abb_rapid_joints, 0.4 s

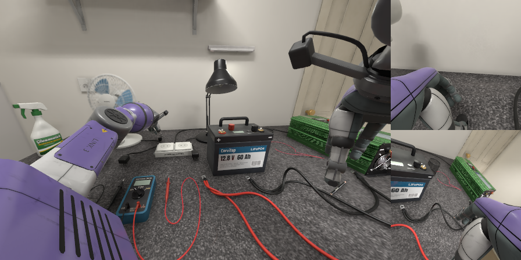R joints 136 12 -62 100 69 -115 78, 482 38 230, 0 0 -100, 100 0 0, 96, tips 15 -12 123, 21 106 124, 4 106 125, -13 107 122. L joints -33 118 28 34 97 -35 76, 547 782 54, 43 11 -89, -3 -99 -14, 36, tips 15 -21 124, 23 -72 125, 6 -72 125, -10 -40 66. Torso joints 337. Base. Head 46 20. Camera 176 67 358, 66 67 -34, 72 -70 0
T_ROB_R: MoveAbsJ [135.8,11.7,-61.7,100.4,69.0,-115.3,78.1], vmax, fine, tool0;
T_ROB_R: g_MoveTo 96.0;
T_ROB_R: Set_thumb [15.0,-12.1,123.1];
T_ROB_R: Set_index [21.1,105.7,124.2];
T_ROB_R: Set_middle [4.0,106.4,125.3];
T_ROB_R: Set_ring [-12.5,106.7,121.6];
T_ROB_L: MoveAbsJ [-33.1,118.0,28.3,33.6,97.3,-35.2,76.3], vmax, fine, tool0;
T_ROB_L: g_MoveTo 35.5;
T_ROB_L: Set_thumb [14.7,-21.4,123.8];
T_ROB_L: Set_index [23.5,-71.8,125.4];
T_ROB_L: Set_middle [6.0,-72.1,124.9];
T_ROB_L: Set_ring [-9.8,-40.1,66.4];
Set_torso [337.1];
Set_base [0.0,0.0,0.0];
Set_head [45.7,20.0];

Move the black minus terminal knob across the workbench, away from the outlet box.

T_ROB_R: Set_thumb [14.9,-12.0,123.1];
T_ROB_R: Set_index [21.1,105.6,124.2];
T_ROB_R: Set_middle [3.9,106.3,125.3];
T_ROB_R: Set_ring [-12.6,106.7,121.6];
T_ROB_L: MoveAbsJ [-40.2,119.2,30.1,30.9,99.9,-32.1,77.2], vmax, fine, tool0;
T_ROB_L: g_MoveTo 15.5;
T_ROB_L: Set_thumb [16.2,-37.8,120.8];
T_ROB_L: Set_index [22.5,-63.0,123.4];
T_ROB_L: Set_middle [6.0,-63.8,122.9];
T_ROB_L: Set_ring [-9.8,-40.1,62.8];
Set_base [0.0,-0.1,0.0];
